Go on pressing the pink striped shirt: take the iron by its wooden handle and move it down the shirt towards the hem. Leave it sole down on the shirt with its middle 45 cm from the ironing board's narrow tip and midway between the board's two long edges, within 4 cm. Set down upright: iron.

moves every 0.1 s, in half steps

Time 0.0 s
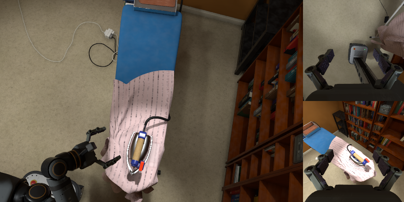C568 R489759310574547548549510414106e470775218 L301810376521596519598480491106e242781304

R500498498 L500498498
R500496498 L500496498
R501490496e500492500 L498490498e500492500
R499480496e504484503 L498480498e497488504
R498468498e506474503 L500468498e497478504
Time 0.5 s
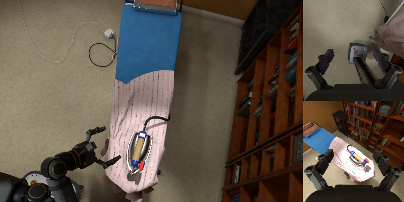C568 R489757310574547548549510414106e469774218 L301808376521596519598480491106e242779304

R498460498e502460502 L500458498e500462502
R500450498e496450497 L500450498e503446496
R501442496e483436490 L500440498e505428491
R499436496e474428484 L500436498e510416485
R499440496e483436490 L501440496e505430491
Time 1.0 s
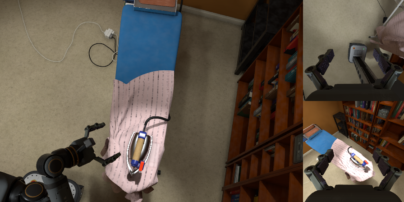C568 R489745310574547547549510413106e467761217 L301796376521596519598480491106e243765302

R498442498e491442495 L499444496e503440494
R500448500e498450500 L500448498e500450500
R500450500e502452500 L500450500e500452502
R500450498e504454501 L500450500e500454502
R499452496e506456503 L500450498e497458504
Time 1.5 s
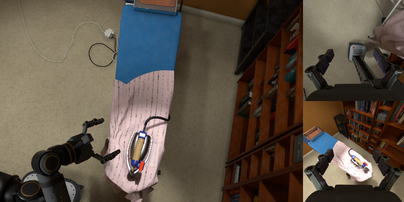C568 R489733310574547548549510414106e466749216 L301784376521596519598480491106e244753302

R499448496e502452500 L501448496e500450500
R499446496e498448500 L501446496e500446498
R500448498e502450500 L500448498e500450500
R500448498e498448500 L500448498e500448500
R500450498e502452502 L500450498e498454502
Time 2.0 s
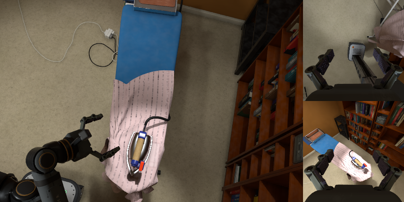C568 R489722310574547548549510414106e466738216 L301773376521596519598480491106e244742302

R500448498e498448498 L500448498e500448498
R499450496e504454503 L498450498e498454502
R499450496e502452500 L498448498e500452500
R499450496e500452500 L498448498e500452500
R500448498e498450500 L500448498e500448498
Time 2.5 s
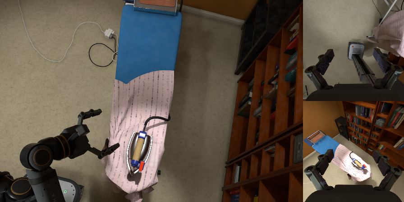C568 R489711310574547548549510414106e466727216 L301761376521596519598480491106e244730302

R500450498e502452500 L500450498e500452500
R500448498e500450500 L500450498e500452500
R498450498e502452500 L501450496e500454502
R498448498e500450500 L501448496e500452500
R499448496e502452500 L501448496e500452500
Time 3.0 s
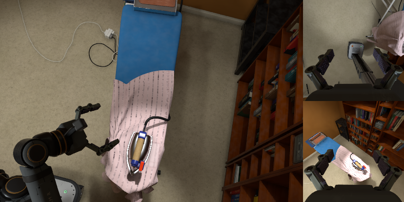C568 R489699310574547548549510414106e466715216 L301750376521596519598480491106e244719302

R501450496e504452503 L498448498e500452502
R501454496e511460506 L498454498e495462505
R500462498e528474516 L500462498e490484515
R500472498e526484516 L500472498e492494515
R500484498e515490510 L500482498e495496507
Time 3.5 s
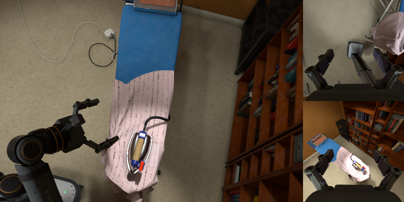C568 R489691310574547548549511414106e470707218 L301742376522596519598480491106e242713304

R500494498e500494500 Le500494500
Re496496497
hold
hold
L500498498
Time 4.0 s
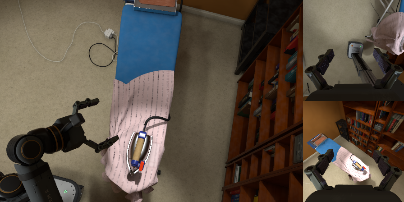C568 R489690310574547548549510414106e470707218 L301741376521596519598480491106e242712304

hold
R505508507504504503460
R513526522509514507460
R522548542514522512460
R529566555518530515460
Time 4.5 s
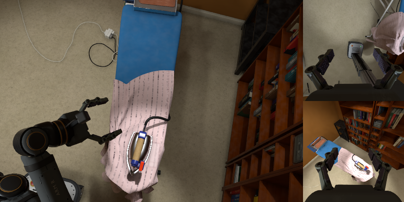C568 R492696315576548544540518410079e474707223 L301741376521596519598480491106e243711304

R530580561522532517470
R530588561524534516500
R526594558526532514500
R525600554526532514500
R521604549528532514500
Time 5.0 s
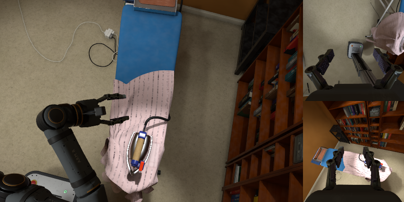C568 R499717329580550533514539409056e486716240 L301741376521596519598480491106e242711304

R522610545529530512500e528554558
R519612539529530512500e526586558
R515616534531528512500e524608558
R516618529531528512500e512558530
R513622522533528513500e503518510
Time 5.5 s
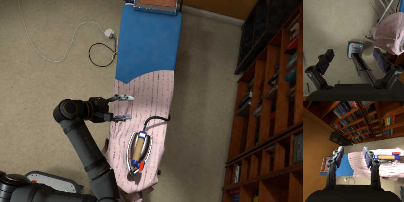C568 R503743339582550526489559420056e491732252 L302741377521596519598480491106e242712304

R513620510533528513500e501494504
R510618501533528513500e501516504
R511612495531526512500e501542504
R511608491531526512500e498570500 Le500504502
R512602488529526512500e487614494
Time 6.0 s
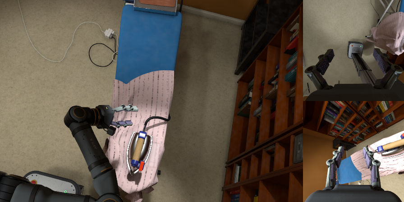C568 R506769339583551522469575442056e491737252 L301741376521596519598480491106e243711303

R511602481529528510500e476634486
R507604477529528510500
R506602471529530508500
R505598466529532508500
R503596462529532506500
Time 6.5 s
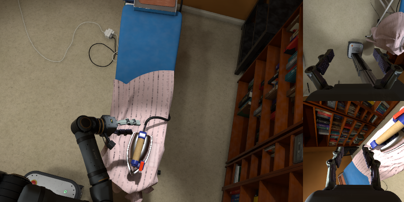C568 R508793334584553514453583469056e483766248 L301741376521596519598480491106e242712304

R499594462529532506500
R495596463527534506500
R489594466527534506500
R480594469525534506500
R473586474523532505500
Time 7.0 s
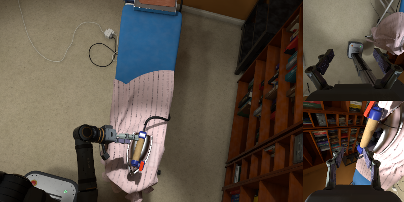C568 R506815327584555503445584501056e465788244 L301741376521596519598480491106e242711304

R468576481520528505500
R471558490516520504500
R480532495
R492512497504504501500
hold
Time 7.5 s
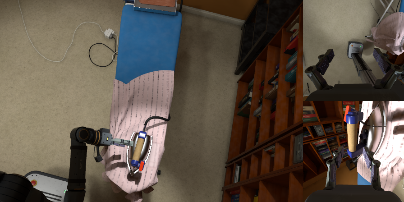C568 R501824325583556498445582515056e450799245 L301741376521596519598480491106e242711304

hold
hold
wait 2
R500496498
R501496496
R501496496
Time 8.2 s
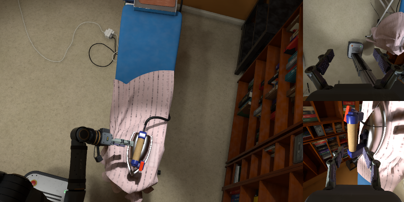C568 R501824325583556498445582515056e450799245 L301741376521596519598480491106e242711304

hold
hold
R516506498
R534516501
R550526501500498500500
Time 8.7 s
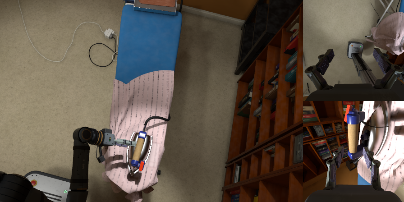C568 R505826325583556498445582515056e452798245 L301741376522596519598480491106e242711304

R556532502
R555532500
R547528498502498502500
R537522497
R527516498
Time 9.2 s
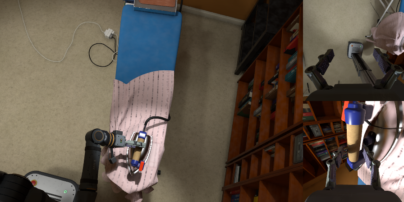C568 R515832325582557499444582515056e459794245 L301741376521596519598480491106e242712304

R514508498
hold
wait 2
R500500498500500500460
R500500498500500500460
R500500498500500500460
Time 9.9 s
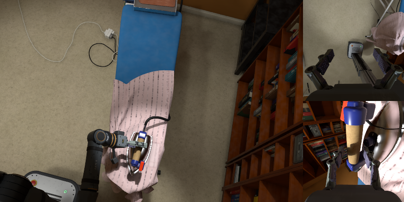C568 R517834325582557500444581514052e460793245 L301741376521596519598480491106e242711304

R500498498500500500460
R498498498500500500460
hold
hold
hold
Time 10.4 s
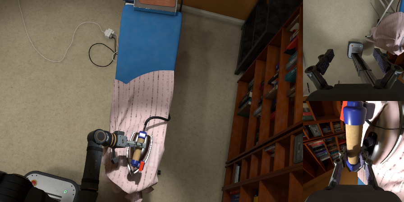C568 R517834325582557499444581514031e460793245 L301741376521596519598480491106e242711304

R499498506
R497498520500498500500
R496498540
R496498560500494500500
R493498576500494500500
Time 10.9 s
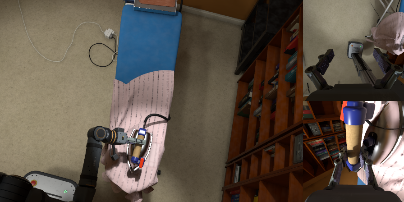C568 R517834331582557500444582514031e456798251 L301741376521596519598480491106e242711304

R492498588502492500500
R491498596502490500500
R492498600502490500500
R491496604502488500500
R491496606502488500500
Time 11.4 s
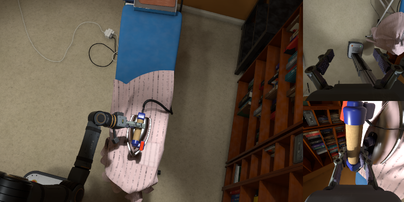C568 R516834351583556504444582511031e447803271 L301741376521596519598480491106e242711304

R489496608502488500500
R489496606502490500500
R489496604502490502500
R490496598502490502500
R489496589502490502500
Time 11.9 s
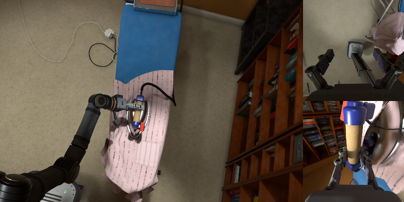C568 R515834374582556508443582508031e441799293 L301741376521596519598480491106e242712304

R489496577502490502500
R491496563502490502500
R493496551
R495496536
R497496520
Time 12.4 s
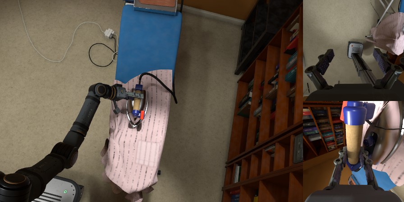C568 R514834388582556512443582506031e440792305 L301741376521596519598480491106e242712304

hold
R498496502500496500500
hold
hold
hold
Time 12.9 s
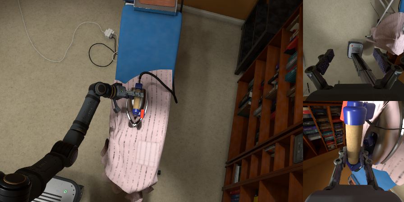C568 R514834389582556512443582505031e440792306 L301741376521596519598480491106e242712304

hold
R498496502500498500525
hold
hold
hold
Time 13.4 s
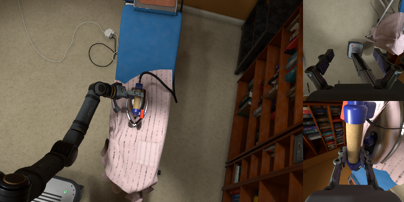C568 R514833389582556513443582505037e440792306 L301741376521596519598480491106e242712304

hold
hold
R497496494
R485488492
R467476491500500502500
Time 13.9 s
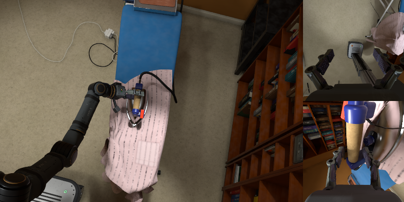C568 R513833389582556513443582505056e439793305 L301741376521596519598480491106e242712304

R449466493499500504500
R434458495499500506500
R422452497499500510500
R415450502498500512500
R417452504498500514500
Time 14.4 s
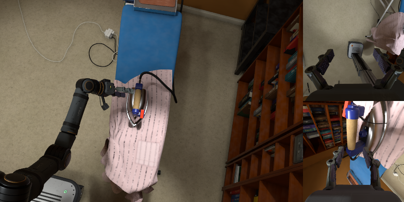C568 R498824389578561513438578504056e432796303 L301741376521596519598480491106e242712304

R424458508496502514500
R438464507496502514500
R451472505498502512500
R472482500
R488490498500500502500
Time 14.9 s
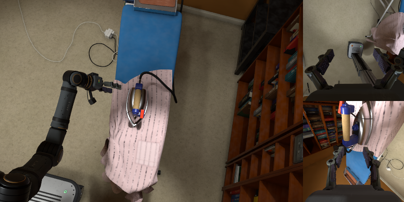C568 R484817391572568512431572503056e425795306 L301741377521596519598480491106e242712304

hold
hold
hold
hold
hold
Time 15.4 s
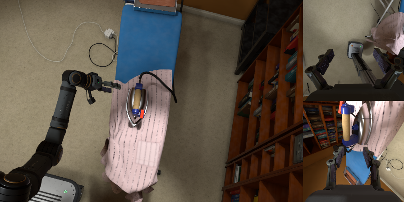C568 R484816391572568512431573503056e424795307 L301741376521596519598480491106e242712304

hold
hold
hold
hold
hold
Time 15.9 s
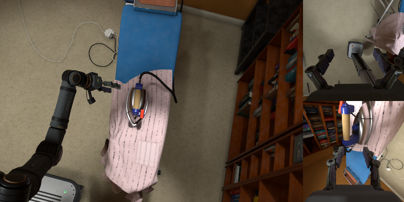C568 R484816391572568512431573503056e424795307 L301741376521596519598480491106e242712304

done
